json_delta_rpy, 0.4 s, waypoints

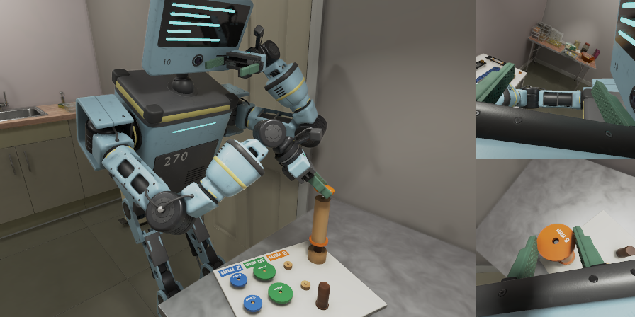R 585 93 239, 52 48 -71, 67 -74 0, 49. L 303 11 533, 15 -98 -14, -98 -17 13, 110. Base. Camera 915 -541 580, -67 65 -35, 70 71 -1

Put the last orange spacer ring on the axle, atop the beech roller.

{"right": {"position": {"x": 1.4, "y": 0.7, "z": -9.4}, "grip": 0.40}, "left": {"position": {"x": 0.1, "y": 0.0, "z": -0.1}}}
